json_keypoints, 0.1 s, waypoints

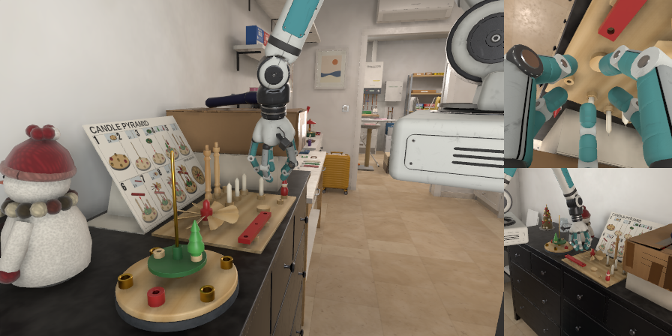R 469 -65 1104, 9 -24 -97, 97 -21 15, 42, tips 0 -29 147, 28 -9 147, 17 23 147, -17 24 147, -28 -9 147. Base. Camera 113 638 1291, 50 -84 -22, -86 -52 0
{"arm": {"points": [458.1, -35.6, 1219.8, 439.3, -58.3, 1099.5, 499.3, -71.3, 1108.5], "thumb": [0.0, -29.0, 146.7], "index": [28.0, -8.8, 146.9], "middle": [17.1, 23.4, 146.6], "ring": [-17.2, 23.6, 147.0], "little": [-27.8, -9.0, 146.7]}, "base": [0.0, 0.0, 0.000]}

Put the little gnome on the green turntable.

{"arm": {"points": [469.3, -61.8, 1213.2, 451.6, -85.7, 1092.9, 510.3, -103.0, 1103.7], "thumb": [0.0, -29.2, 145.9], "index": [28.0, -8.7, 146.9], "middle": [17.0, 23.3, 146.6], "ring": [-17.0, 23.5, 147.0], "little": [-28.7, -9.8, 146.0]}, "base": [-0.9, 0.0, 0.000]}
